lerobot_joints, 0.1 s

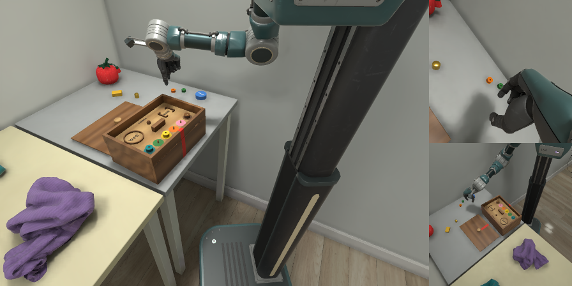R joints -17 24 18 104 -10 -90 85, 303 -482 125, -1 0 -100, -11 -99 0, 19, tips 15 23 124, 15 71 126, 6 44 74, -10 40 66, -21 39 59. Torso joints 902. Base. Camera 190 375 550, -8 -74 -67, -100 8 3
{"j1.pos": -17.2, "j2.pos": 23.7, "j3.pos": 18.1, "j4.pos": 104.0, "j5.pos": -10.0, "j6.pos": -90.5, "j7.pos": 84.7, "grip.pos": 20, "thumb_x.pos": 14.7, "thumb_y.pos": 23.5, "thumb_z.pos": 124.2, "index_x.pos": 15.3, "index_y.pos": 71.0, "index_z.pos": 125.7, "middle_x.pos": 6.2, "middle_y.pos": 43.6, "middle_z.pos": 74.2, "ring_x.pos": -9.8, "ring_y.pos": 40.2, "ring_z.pos": 66.3, "little_x.pos": -21.1, "little_y.pos": 38.9, "little_z.pos": 59.1, "t1.pos": 902.0, "forward.pos": 0.0, "left.pos": 0.0, "turn_left.pos": 0.0}

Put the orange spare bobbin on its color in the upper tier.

{"j1.pos": -14.7, "j2.pos": 26.2, "j3.pos": 21.6, "j4.pos": 93.7, "j5.pos": -7.7, "j6.pos": -85.1, "j7.pos": 84.7, "grip.pos": 20, "thumb_x.pos": 14.8, "thumb_y.pos": 23.0, "thumb_z.pos": 125.0, "index_x.pos": 15.2, "index_y.pos": 70.8, "index_z.pos": 125.7, "middle_x.pos": 6.1, "middle_y.pos": 43.6, "middle_z.pos": 73.7, "ring_x.pos": -9.8, "ring_y.pos": 40.2, "ring_z.pos": 66.4, "little_x.pos": -20.9, "little_y.pos": 39.0, "little_z.pos": 58.4, "t1.pos": 901.9, "forward.pos": 0.0, "left.pos": 0.0, "turn_left.pos": 0.0}
